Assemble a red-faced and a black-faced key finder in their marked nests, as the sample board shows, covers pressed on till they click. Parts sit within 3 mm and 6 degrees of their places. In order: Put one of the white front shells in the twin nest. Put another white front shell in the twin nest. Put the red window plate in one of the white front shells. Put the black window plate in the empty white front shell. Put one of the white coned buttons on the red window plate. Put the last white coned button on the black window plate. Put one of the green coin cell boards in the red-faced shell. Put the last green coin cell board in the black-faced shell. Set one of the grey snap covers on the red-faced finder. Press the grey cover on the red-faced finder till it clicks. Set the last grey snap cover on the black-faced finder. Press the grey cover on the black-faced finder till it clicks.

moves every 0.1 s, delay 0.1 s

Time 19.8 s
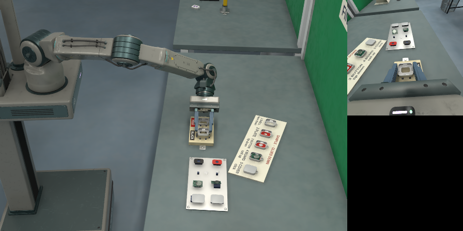C537 R529767580494556417400500508041e461692598

R500505499500500500500
hold
R500501500500500500510
R500500500500500500507
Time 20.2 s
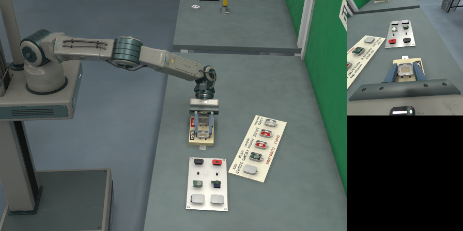C537 R529770579494556418400500507041e462693598

hold
hold
hold
hold
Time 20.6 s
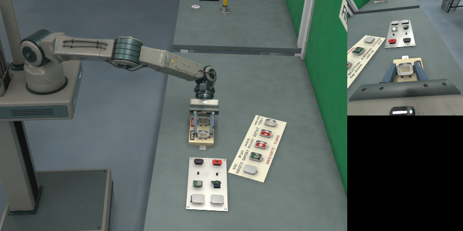C537 R529770579494556418400500507048e462693598

R500493500
R500486499500499500500e497492496
R501482494500495500500e492485490
R504483489500490500500e489481486
